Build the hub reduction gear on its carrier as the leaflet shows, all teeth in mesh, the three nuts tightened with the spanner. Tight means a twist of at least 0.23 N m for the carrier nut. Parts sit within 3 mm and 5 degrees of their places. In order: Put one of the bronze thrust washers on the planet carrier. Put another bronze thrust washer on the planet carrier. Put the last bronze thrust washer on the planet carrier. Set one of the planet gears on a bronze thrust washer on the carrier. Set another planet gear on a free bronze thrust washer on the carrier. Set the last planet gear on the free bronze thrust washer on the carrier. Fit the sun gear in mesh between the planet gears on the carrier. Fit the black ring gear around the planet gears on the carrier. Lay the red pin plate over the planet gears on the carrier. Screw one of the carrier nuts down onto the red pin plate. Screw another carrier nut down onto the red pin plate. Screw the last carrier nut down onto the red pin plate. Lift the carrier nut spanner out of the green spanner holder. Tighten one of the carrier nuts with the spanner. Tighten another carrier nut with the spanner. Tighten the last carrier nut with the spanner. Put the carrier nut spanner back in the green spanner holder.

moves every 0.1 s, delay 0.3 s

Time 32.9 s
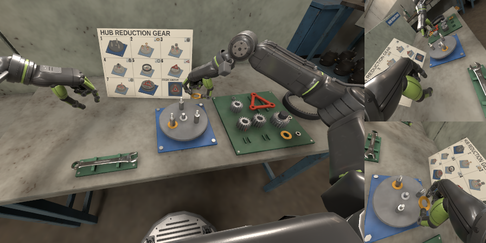C550 R511588354495600492409499542019t517523606i517570608m507545565r490542557l479541552e599558307 L427575331515599509415517450017t515476624i515431625m506456575r490460566l478461560e378568256 E491550

R494511502500501501500
hold
hold
hold
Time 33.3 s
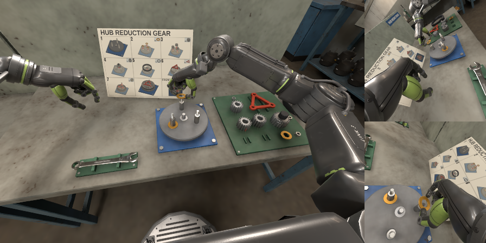C550 R500592358494599489409499541019t517523606i517570608m507545565r490542557l479541552e587560313 L427575331515598509415517450017t515476624i515431625m506456575r490460566l478461560e378568255 E491550

hold
hold
R502499499
hold
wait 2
